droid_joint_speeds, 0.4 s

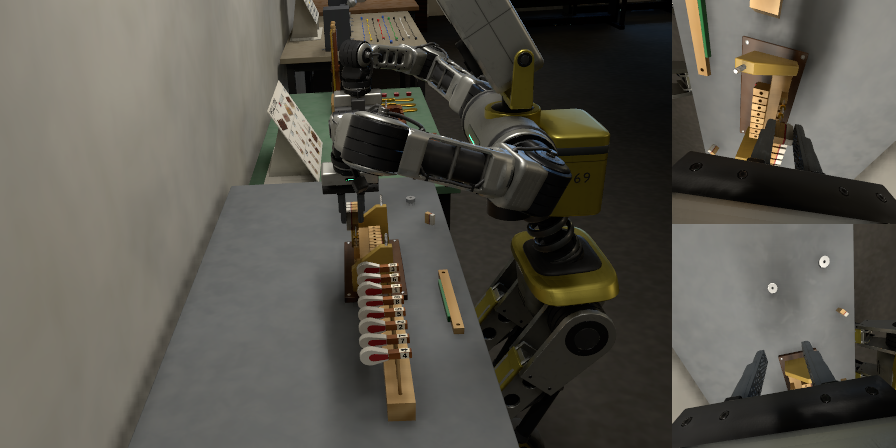R joints 115 74 -93 123 -72 104 -39, 330 -300 1002, 0 0 -100, -100 0 0, 48. L joints 114 21 -105 111 -70 65 -5, 354 -11 939, 0 -20 -98, 100 0 0, 24. Torso joints 339. Base. Camera 341 1230 1522, 3 -90 -43, -100 -1 -6

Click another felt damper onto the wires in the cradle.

[0.00, 0.00, 0.00, 0.00, 0.00, 0.00, 0.00, 0.56, -0.02, 0.00, -0.02, 0.00, -0.02, -0.01, 0.00, 0.89, 0.000, 0.000, 0.000, 0.000]
